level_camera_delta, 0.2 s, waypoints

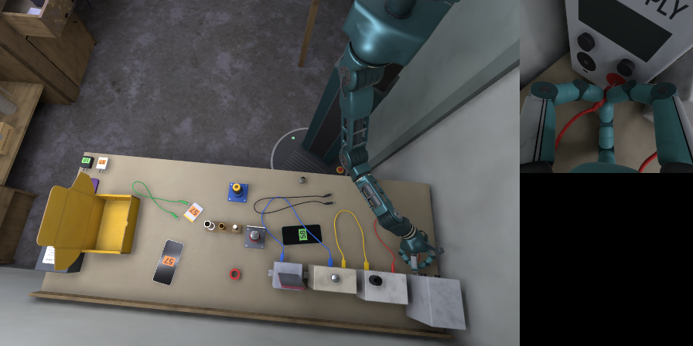R 609 1030 -56, 26 51 -82, -96 22 -17, 7, tips 0 -13 136, 8 5 135, -12 7 136. Base. Camera 1072, 1 95 30, 100 -1 0

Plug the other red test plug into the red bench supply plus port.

R499499498500500500493t500505497i500499500m506494495 B500500500
